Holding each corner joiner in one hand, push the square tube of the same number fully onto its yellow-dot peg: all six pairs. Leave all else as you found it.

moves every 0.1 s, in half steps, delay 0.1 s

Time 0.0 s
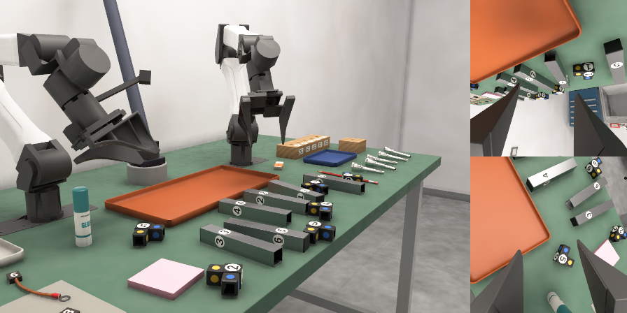C512 R466545442558581496553459426075 L523549505514577438599493514075

hold
E496510
E488533
E479559
E474573
E477565
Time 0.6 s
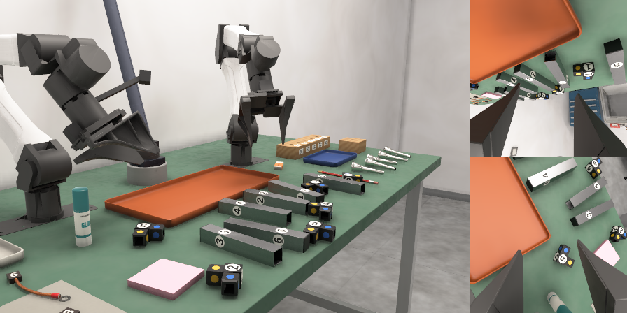C512 R466545442558581496553459426075 L523549505514577438599493514075

hold
hold
hold
hold
hold
hold
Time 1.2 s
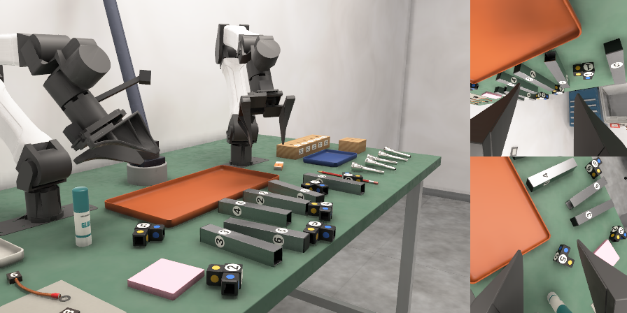C512 R466545442558581496553459426075 L523549505514577438599493514075

hold
R500502497494496505488 L510506499500494500466
R501506494489492512500 L526514499500484500500
R503510487480484522500 L546520496498472501500
R505516481470476530500 L566526495498462501500
R505524472461468540500 L583528493496454501500
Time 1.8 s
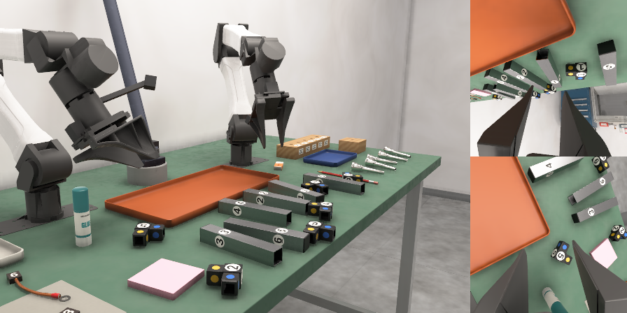C512 R466547440550586493562459433063 L529551504521577439597493525041

R504530468454464548500 L597528495494446502500
R505532465453462553500 L606520493490442501500
R505534465452460555500 L610516489489440499500
R505532462451460557500 L603516489490444501500
R506528464451460554500 L593516490490450501500
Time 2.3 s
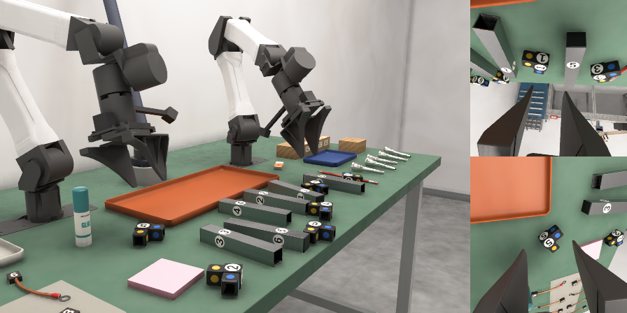C512 R467556432515593467593475473063 L553557502546573450575497566041

R507524468456464547500 L575508490492462499500
R508520472462468542500 L555502491493472498500
R506512479472476532500 L533498493
R506506485481484521500 L519496495
hold
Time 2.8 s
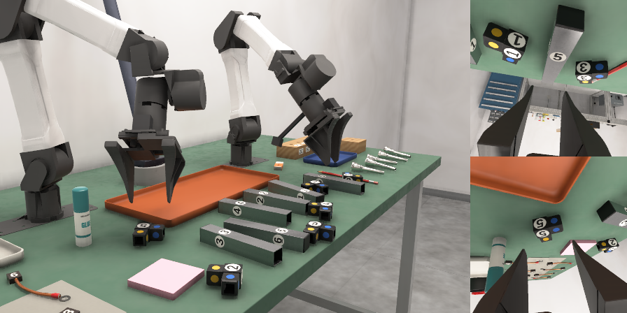C512 R468561426499584446600499497063 L563559501555572457562499578041

R503498495494496505500
hold
hold
R496514495500500503500 L509510495500498500500
R491532492503500503500 L510528494501502502500
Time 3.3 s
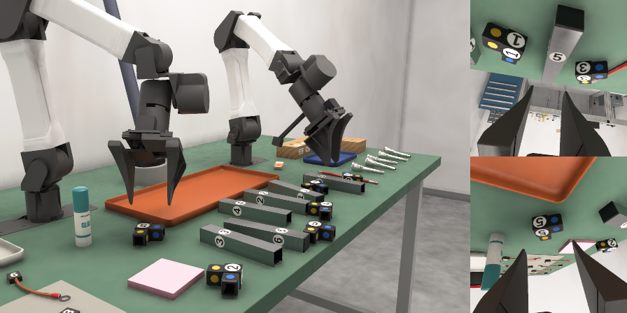C512 R468562426497582444600502498063 L563560501554572457562499578041

R491548489 L519544492
R491558486504500502500 L526556491503500500500
R493558488 L525562492
R494552490 L520562493
R495540494 L513548500501500502500
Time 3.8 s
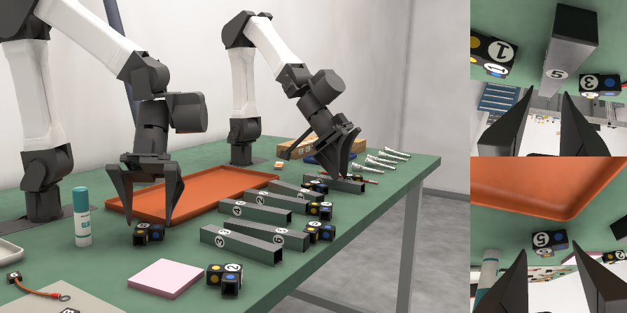C512 R468571423498583445600501498063 L568569498554572457563499578041

R495528497501498502500 L505534503
R494518499 L501520504
hold
hold
R496508501503500503460 L498512507503500500460
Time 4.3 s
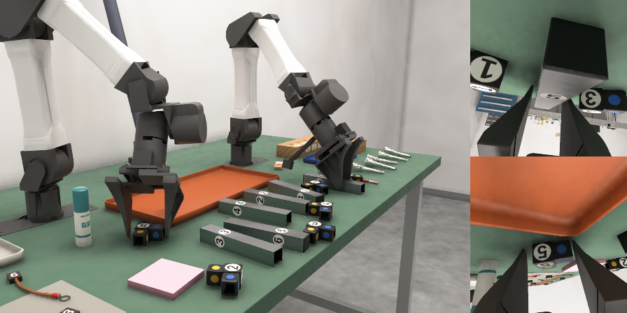C512 R467575422498583444600501498063 L569573497555572457562499578041

R496508501503500503460
R496508501503500503460 L498512504
R493508501503498503490
R493508501503498503490
R493508501503500503490
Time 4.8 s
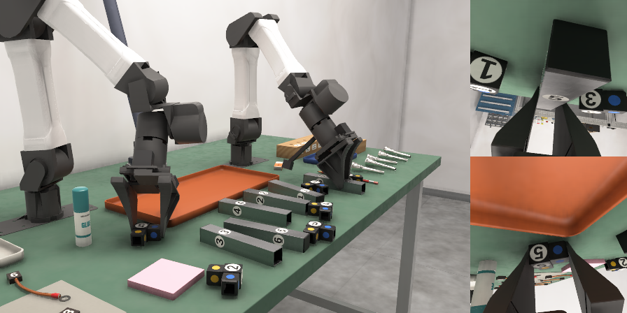C512 R468575422499583444600501499046 L569573497555572457562499578025

hold
hold
L499512506
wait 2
R503490503499500498500 L505488496499500498500
R512472505498500494500 L508464491496500495500
R512450508 L505440488496502495500
R515434511499496493500 L502422483495506494500
R517430520504488492500 L494412477493516488500
R513434528511480491500 L481416474493528482500
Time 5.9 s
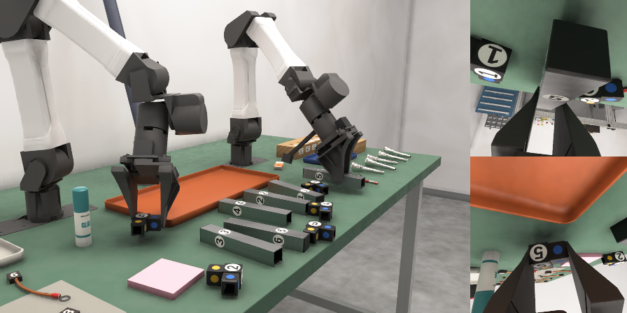C512 R468569424500583444600500500046 L568568497554573458563499578025

R513454534518466490500 L461438472494544477500
R512470537522452489500 L446460470496558470500
R523478540527438485500 L435476466496570464500
R529478541526432481500 L431482464496574461500
R539470540525428477500 L430480460495576460500
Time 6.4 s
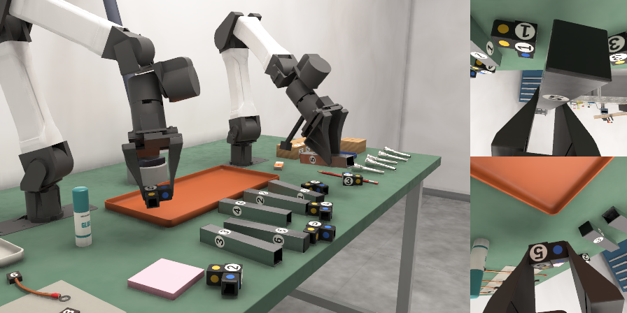C512 R472560431521589460595491528046 L559556491547562437585487551025

R546462542525426474500 L429478458494576458500
R544468544528426477500 L429476455494576458500
R541474546527426480500 L429476455494576458500
R538476546527426480500 L430472454493576457500
R534474547529428478500 L430468454491576458500
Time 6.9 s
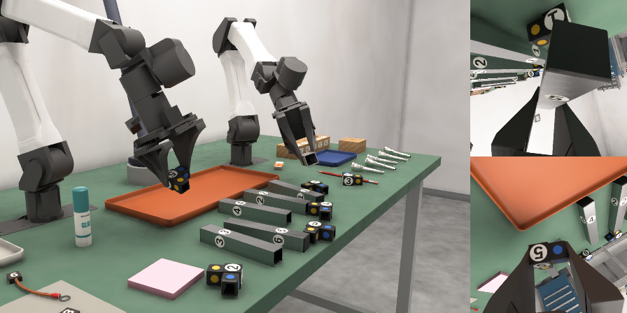C512 R479555442546589502562466571046 L543553482519550415591459496024

R533472546529428478500 L427468456492576460500
R530472548530428477500 L424470456494578458500
R527474551530426477500 L424470456492574460500
R524474553530426480500 L426470458492570462500
R524476548529434481500 L428472464493560470500
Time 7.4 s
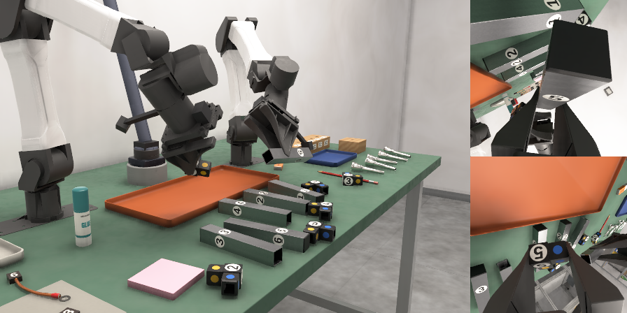C512 R485550454543575550507442581046 L527549474481548414557434451024

R522478542527444483500 L435476466492546478500
R517484533523460486500 L453480472493526485500
R514488523515474490500 L470484476
R509492514509486495500
L494486487
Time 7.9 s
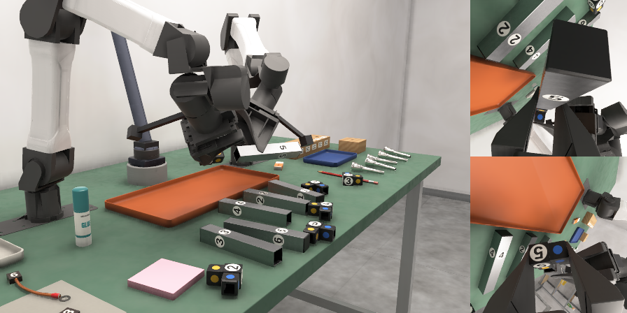C512 R489547462526560576470431566046 L514546468464550421529426440025

hold
hold
R502494506503500500500 L494484490493502498500
L488482486
R502494506502498499500 L482480484492502496500
R501496504502496496500 L477480482493500495500
